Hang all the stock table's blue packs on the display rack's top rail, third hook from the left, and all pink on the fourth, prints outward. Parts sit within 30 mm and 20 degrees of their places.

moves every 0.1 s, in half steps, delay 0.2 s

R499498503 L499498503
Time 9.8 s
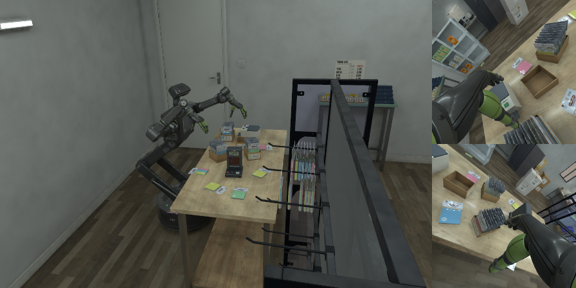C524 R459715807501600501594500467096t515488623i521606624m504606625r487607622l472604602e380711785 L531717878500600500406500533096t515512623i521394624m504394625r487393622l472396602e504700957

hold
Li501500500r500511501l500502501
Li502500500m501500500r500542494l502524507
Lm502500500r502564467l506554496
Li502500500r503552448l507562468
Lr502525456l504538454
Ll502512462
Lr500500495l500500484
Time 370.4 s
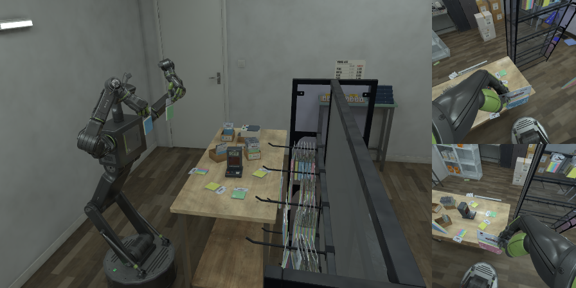C524 R398633656506588548592514464000t515539624i523550626m506551625r490543556l478542551e345644593 L426634725472587461408486536000t516460624i524448626m506448625r490457556l478458551e423643803

B517438507
B517437507
L498498505 B517436507
B517438507
B517441506
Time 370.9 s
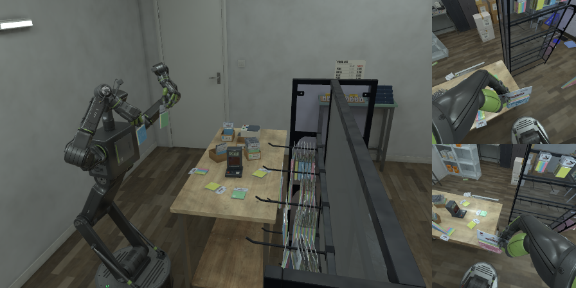C524 R396633622504587548593514466000t515539624i523550626m506551625r490543556l478542551e344644558 L422634692473588460407486534000t516460624i524449626m506447625r490457556l478458551e417643770

B516444506
B514448506
B512453505
B511458505
B510464504
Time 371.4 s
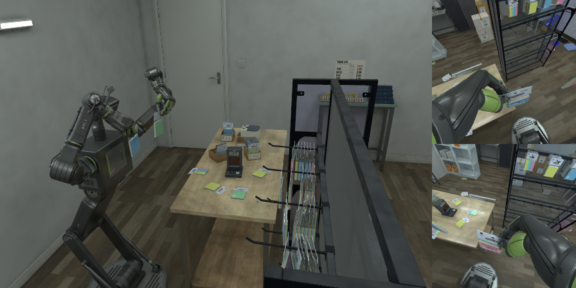C524 R395634591503587549594514468000t515539624i523550626m506551625r490543556l478542551e345644528 L419634662474588460406486531000t516460624i524449626m506447625r490457556l478458551e413643741

B508471503
B506478502
B504486502
B502493501
B502497500
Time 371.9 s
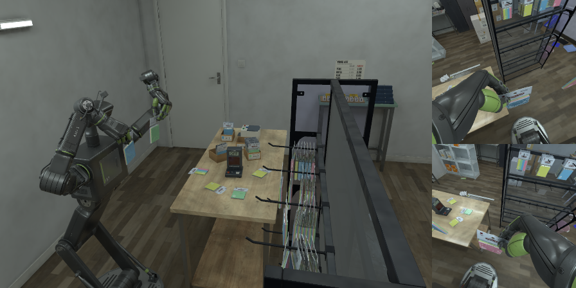C524 R395634575503587549594514469000t515539624i523550626m506551625r490543556l478542551e346644513 L418634646474588460406486530000t516460624i524449626m506447625r490457556l478458551e411643727

B504495500
B508490501
B512485501
B516481501
B519476501
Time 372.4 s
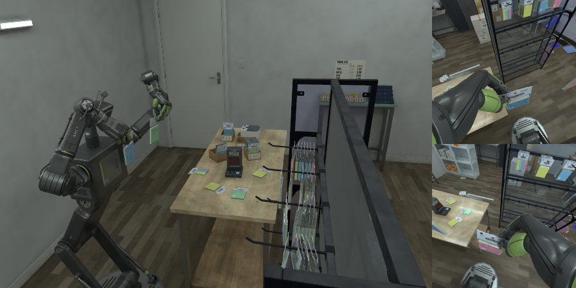C524 R395633574503588548594514470000t515539624i523550626m506551625r490543556l478542551e347644510 L418634645474587459406486530000t516460624i524449626m506447625r490457556l478458551e412643724

B523472502
B526468502
B529464502
B532461502
B535458502
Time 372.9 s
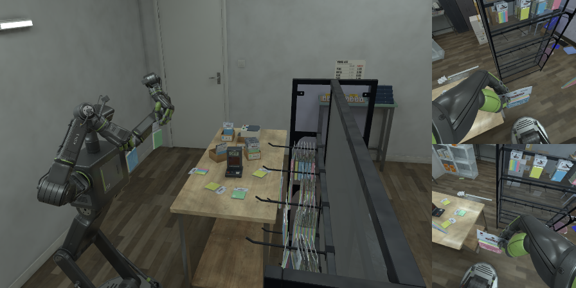C524 R403633554502588548594514470000t515539624i523550626m506551625r490543556l478542551e356644489 L426634626475587459405486529000t516460624i524449626m506447625r490457556l478458551e419643703

B537455502
B539451503
B542449503
B544447503
B544446503
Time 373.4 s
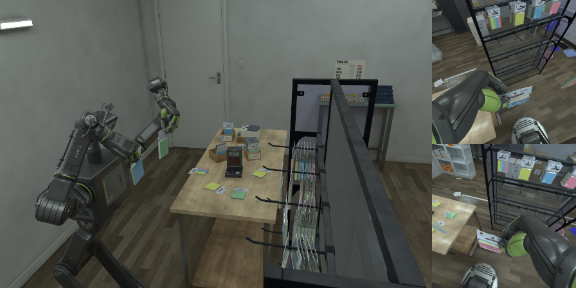C524 R416633525502588548595514471000t515539624i523550626m506551625r490543556l478542551e369644459 L437634597475587459405486529000t516460624i524449626m506447625r490457556l478458551e431643674

B545444503
B546444503
B547443503
B547443504
B547443504
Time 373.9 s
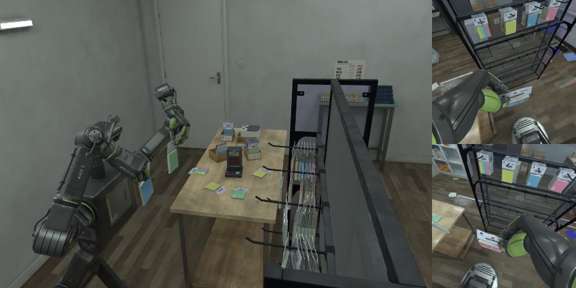C524 R431633490501587548595514472000t515539624i523550626m506551625r490543556l478542551e385644423 L452634562475588458405486527000t516460624i524449626m506447625r490457556l478458551e445643639

B547443503
B545445503
B544446503
B542448503
B540451502
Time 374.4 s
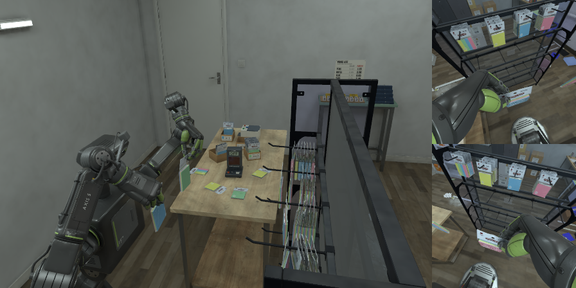C524 R448633454501587549595514473000t515539624i523550626m506551625r490543556l478542551e402644387 L468634526476588458404486526000t516460624i524449626m506447625r490457556l478458551e459643603

B539453502
B536455503
B533459503
B531463502
B528466502
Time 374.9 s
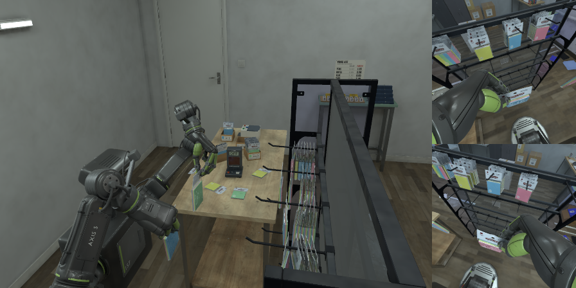C524 R462634424500587549596514474000t515539624i523550626m506551625r490543556l478542551e416644358 L481634496476588458404486525000t516460624i524449626m506447625r490457556l478458551e471643575

B524470502
B521474501
B518478501
B514483501
B510488501
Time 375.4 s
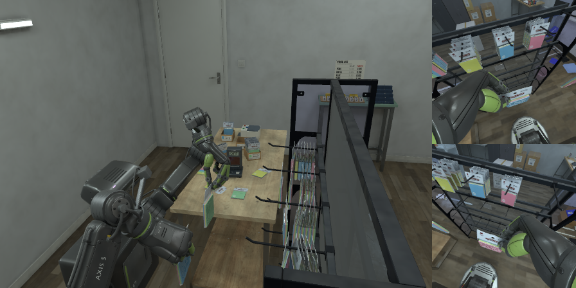C524 R471633405500587549596514475000t515539624i523550626m506551625r490543556l478542551e425644339 L489634477476588458404486525000t516460624i524449626m506447625r490457556l478458551e478643557

B506493500
Lt501491497i498506497m500503499
hold
hold
hold
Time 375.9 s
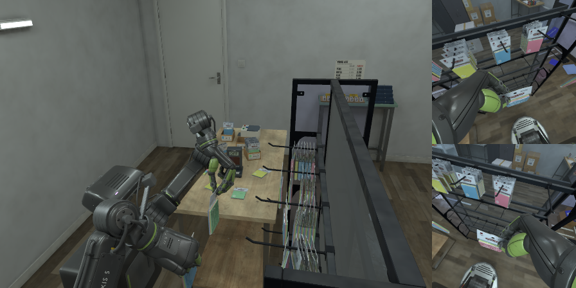C524 R473633400500587549596514475000t515539624i523550626m506551625r490543556l478542551e427644335 L492634472477588458404486525000t515460624i524449625m506447625r490457556l478458551e480643553

hold
hold
hold
hold
hold
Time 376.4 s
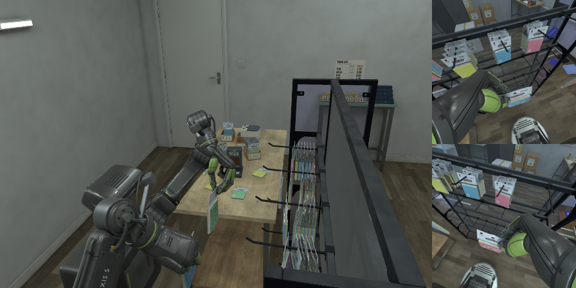C524 R473633400500587549596514475000t515539624i523550626m506551625r490543556l478542551e428644335 L492634472477588458404486525000t515460624i524449625m506447625r490457556l478458551e480643553

hold
R498498501 L498498501
R500498500
R515494502 L513494493
R533488508 L528486482
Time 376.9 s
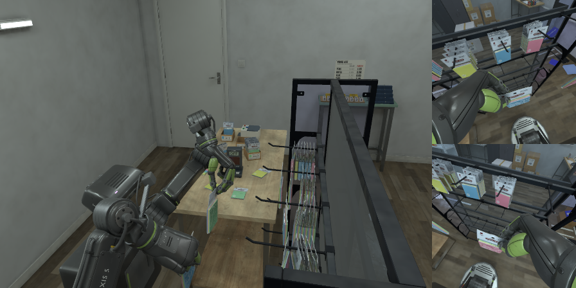C524 R473633400500587548596514475000t515539624i523550626m506551625r490543556l478542551e428644335 L492634472477588458404486525000t515460624i524449625m506447625r490457556l478458551e480643553

R557482512 L546480471
R574478514 L561476463
R583474516 L568474460
R583474516 L568472460
R568478513 L555474467
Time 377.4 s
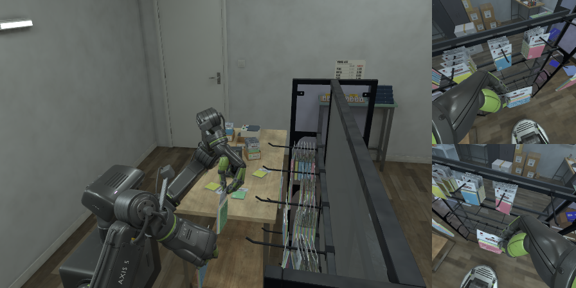C524 R487629403499587549596514475000t515539624i523550626m506551625r490543556l478542551e437640343 L504629466476588458404486525000t515460624i524449625m506447625r490457556l478458551e486639542

R551482512 L539480475
R527488507 L519488487
L503494495
hold
hold
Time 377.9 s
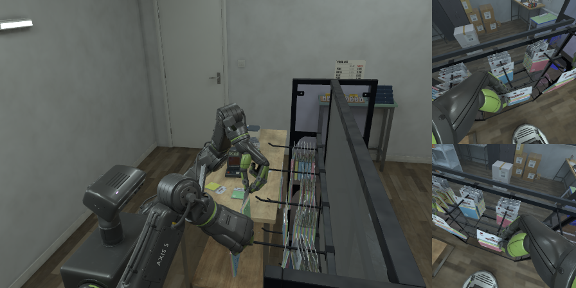C524 R502625405499587549596515475000t515539624i523550626m506551625r490543556l478542551e444637350 L516625459476588458404486525000t515460624i524449625m506447625r490457556l478458551e488636534

hold
hold
hold
L498498501
hold
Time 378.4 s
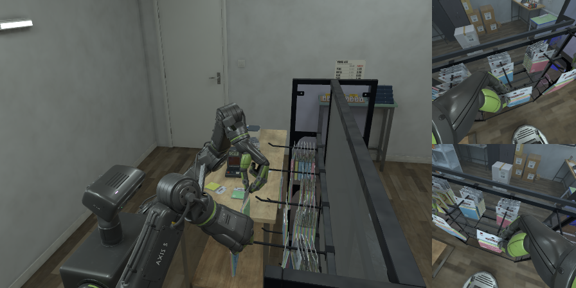C524 R502625405500587549596514475000t515539624i523550626m506551625r490543556l478542551e444637350 L516625459477588458404486524000t515460624i524449625m506447625r490457556l478458551e488636534

R498498501 L498498501
R507504496 L505504497e500500500
R516510492499500498500 L514512490498500501500e504504499
R522514490 L518514491
R520514491 L519514493
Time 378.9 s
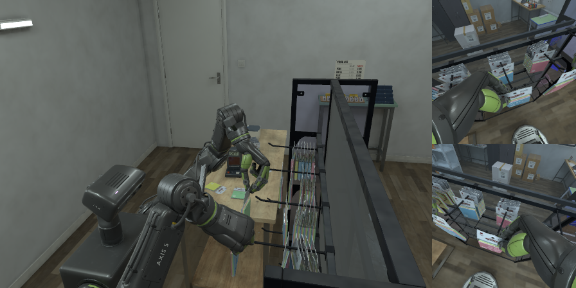C524 R504626405500587549596514475000t515539624i523550626m506551625r490543556l478542551e445638350 L517625458477588458404486524000t515460624i524449625m506447625r490457556l478458551e488637534

R517512494 L517512495
R513510495e501504498 L514510496
R513512495 L514510496i499503499m499505498
R513510495 L514510496
R509506496 L508508498
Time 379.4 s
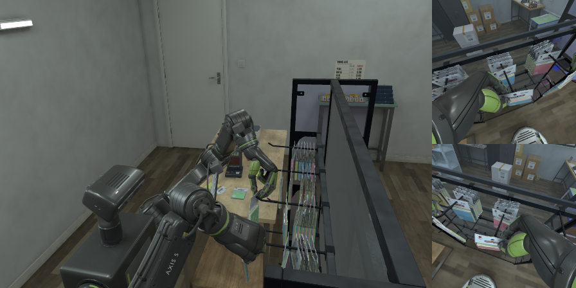C524 R509630403500587548596513475000t515539624i523550625m506552625r490543556l478542551e446640349 L523629456476587457404486525000t515460624i523450625m506447625r490457556l478458551e490639533

hold
hold
L494496502
hold
hold
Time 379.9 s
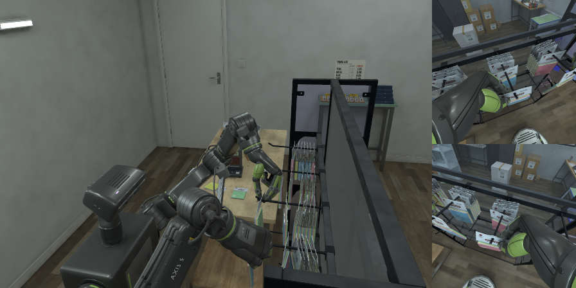C524 R511631402500587548596513475000t515539624i523550626m506552625r490543556l478542551e446641349 L524631456476587457404486525000t515460624i523448625m506448625r490457556l478458551e491640533

Rt501510497i499495498m500494498
hold
hold
hold
R496498501
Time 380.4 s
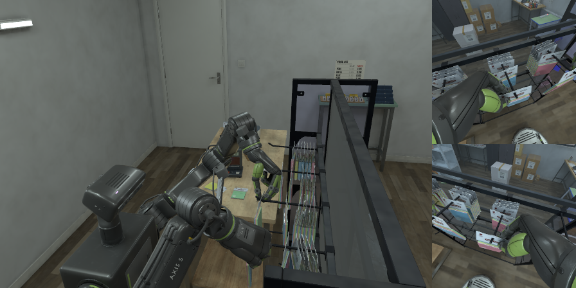C524 R511631402500587549596513475000t515539624i524550625m507551626r490543556l478542551e446641349 L524631456476587457404486525000t515460624i523448625m506448625r490457556l478458551e491640533

R498500501 L500500500
R503504497500502500500 L506502498499498498500
R513506495499510496500 L514502496501490496500
R523502492498520492500 L523500494500480492500
R529500490495526489500 L529500490499474488500
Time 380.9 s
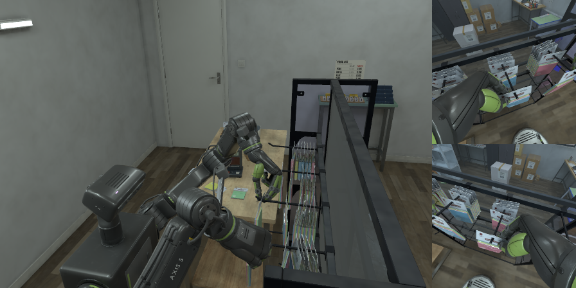C524 R512632402501588548596513474000t515539624i524550625m507551626r490543556l478542551e446641349 L526631456478587457404487523000t515460624i523448625m506448625r490457556l478458551e491640533

R531498492495528489500t502511496m499495497 L529500490498472486500
R535500491496524491500 L530500490499478488500
R539500490498512494500 L536500488500488494500
R537500490499506498500 L538500488
R530500490 L531502492500498500500
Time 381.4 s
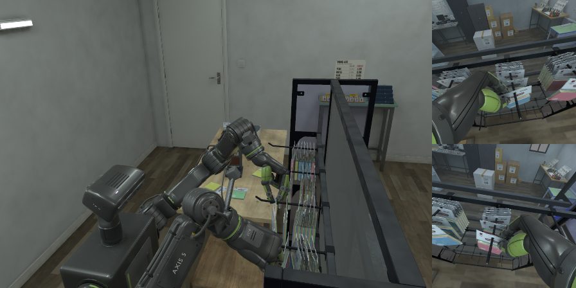C524 R522633399519588543588504453000t515539624i524550626m507551625r490543556l478542551e448640351 L535632453496588453400497502000t515460624i523448625m506448625r490457556l478458551e491638530

R519500493 L517502495
L503498497
L498496499
hold
R498498499
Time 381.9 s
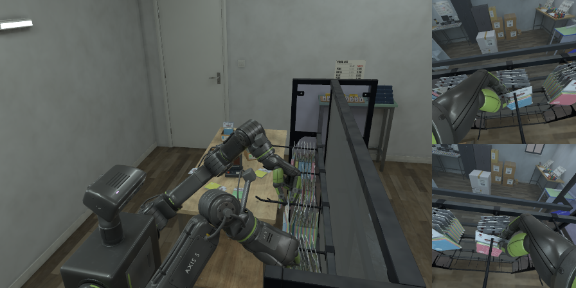C524 R528633398519588543588504452000t515539624i524550625m507551625r490543556l478542551e450640353 L541632452496588453400497501000t515460624i523449625m506448625r490457556l478458551e492639528

hold
hold
L497498497
hold
hold
